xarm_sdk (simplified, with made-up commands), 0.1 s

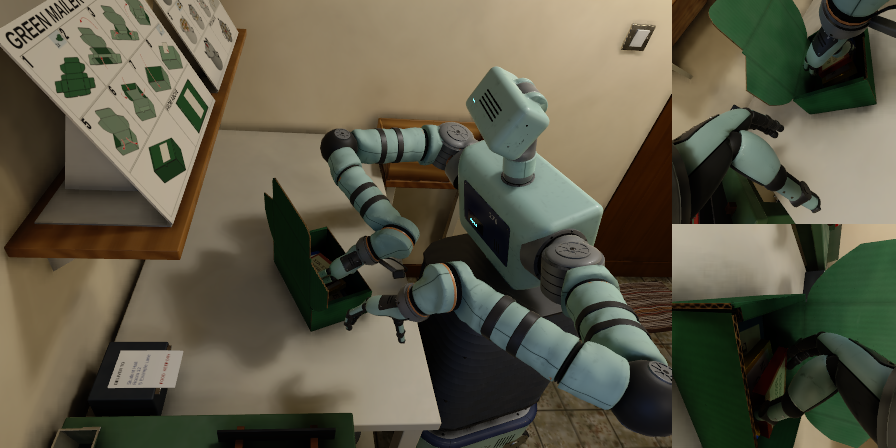R 509 -38 64, 21 -60 -78, 94 34 0, 62, tips 14 1 105, 18 77 105, 3 74 105. L 487 185 132, 0 0 -100, -80 60 0, 81, tips 12 10 103, 17 -89 104, 3 -90 105. Base. Camera 776 648 824, -29 -72 -64, -95 31 8
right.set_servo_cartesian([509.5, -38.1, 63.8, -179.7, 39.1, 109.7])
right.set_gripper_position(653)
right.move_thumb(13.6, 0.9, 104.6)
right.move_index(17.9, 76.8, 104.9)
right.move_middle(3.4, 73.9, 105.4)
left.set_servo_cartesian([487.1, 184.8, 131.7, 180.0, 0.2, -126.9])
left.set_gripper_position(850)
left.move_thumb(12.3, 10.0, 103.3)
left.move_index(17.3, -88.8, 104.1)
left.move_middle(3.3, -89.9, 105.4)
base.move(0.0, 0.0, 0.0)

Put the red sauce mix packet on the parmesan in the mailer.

right.set_servo_cartesian([508.9, -38.1, 54.1, -179.8, 39.0, 109.8])
right.set_gripper_position(499)
right.move_thumb(15.0, 23.8, 103.6)
right.move_index(16.4, 57.9, 103.9)
right.move_middle(4.1, 72.5, 105.1)
left.set_servo_cartesian([486.6, 184.8, 131.6, 179.9, 0.2, -127.0])
left.move_thumb(12.4, 9.3, 103.3)
left.move_index(17.4, -89.4, 104.2)
left.move_middle(3.2, -89.8, 105.5)
base.move(-0.1, 0.0, 0.0)
